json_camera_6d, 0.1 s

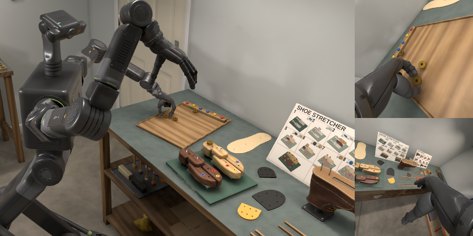R -17 -106 1135, -6 88 47, 100 3 7, 96, tips 15 -12 123, 21 106 124, 4 106 125, -13 107 122, -28 104 102. L -62 -24 2132, -6 88 47, -96 8 -27, 36, tips 15 -21 124, 24 -72 125, 6 -72 126, -10 -41 66, -21 -39 60. Base. Camera 1022, 6 -88 -47
{"right": {"position": [-0.017, -0.106, 1.135], "rotation": [-0.048, -0.473, 0.880, 0.997, 0.027, 0.069], "gripper": 0.096, "thumb": [0.015, -0.012, 0.123], "index": [0.021, 0.106, 0.124], "middle": [0.004, 0.106, 0.125], "ring": [-0.013, 0.107, 0.122], "little": [-0.028, 0.104, 0.102]}, "left": {"position": [-0.062, -0.024, 2.132], "rotation": [0.270, 0.470, -0.841, -0.961, 0.079, -0.265], "gripper": 0.036, "thumb": [0.015, -0.021, 0.124], "index": [0.024, -0.072, 0.125], "middle": [0.006, -0.072, 0.126], "ring": [-0.010, -0.041, 0.066], "little": [-0.021, -0.039, 0.060]}, "base": [0.000, 0.000, 0.000]}

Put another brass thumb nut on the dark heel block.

{"right": {"position": [-0.017, -0.106, 1.135], "rotation": [-0.048, -0.473, 0.880, 0.997, 0.027, 0.069], "gripper": 0.096, "thumb": [0.015, -0.012, 0.123], "index": [0.021, 0.106, 0.124], "middle": [0.004, 0.106, 0.125], "ring": [-0.013, 0.107, 0.122], "little": [-0.028, 0.104, 0.102]}, "left": {"position": [-0.063, -0.014, 2.138], "rotation": [0.271, 0.469, -0.840, -0.961, 0.080, -0.265], "gripper": 0.036, "thumb": [0.015, -0.022, 0.124], "index": [0.023, -0.073, 0.125], "middle": [0.006, -0.072, 0.126], "ring": [-0.010, -0.041, 0.066], "little": [-0.021, -0.039, 0.060]}, "base": [0.000, 0.000, 0.000]}
